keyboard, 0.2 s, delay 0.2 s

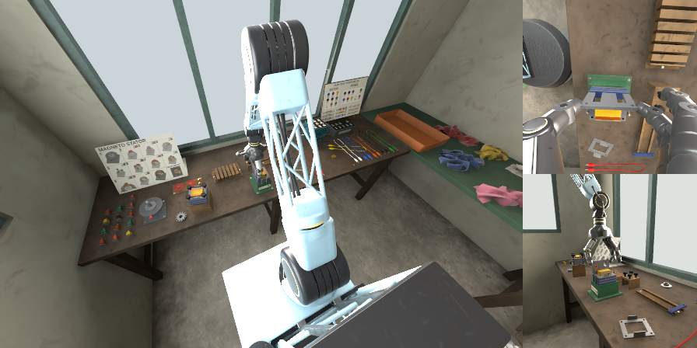R -35 752 697, 0 100 0, -37 0 93, 90, tips 0 -60 176, 30 95 176, 0 54 178, -30 94 176. Camera 924, 0 76 65, 100 0 0

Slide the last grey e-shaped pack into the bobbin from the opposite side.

> a10 f4 s4 x15
